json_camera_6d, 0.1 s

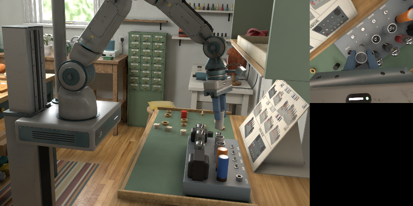R 217 40 1071, 11 98 17, -62 20 -76, 26. Base. Camera 496, 4 -96 -28
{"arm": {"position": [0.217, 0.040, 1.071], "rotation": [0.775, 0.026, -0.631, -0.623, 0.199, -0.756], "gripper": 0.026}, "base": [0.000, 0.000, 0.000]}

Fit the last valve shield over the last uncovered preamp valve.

{"arm": {"position": [0.217, 0.049, 1.073], "rotation": [0.775, 0.026, -0.632, -0.624, 0.199, -0.756], "gripper": 0.016}, "base": [0.000, 0.000, 0.000]}
